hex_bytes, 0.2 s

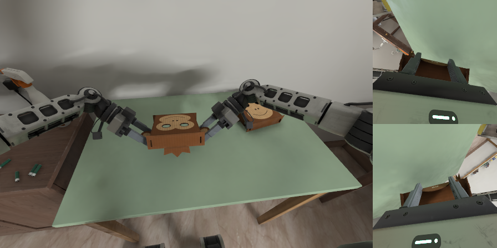R 60 413 339, -72 60 -34, 6 -43 -90, 66. L -133 412 322, 77 62 -18, -12 41 90, 66. Base. Head -7 47. Camera 488, 0 74 68, 100 0 0

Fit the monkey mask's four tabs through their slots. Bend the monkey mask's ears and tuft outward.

8157C48478D899676278080D83084671A9C68C3792800800800800800
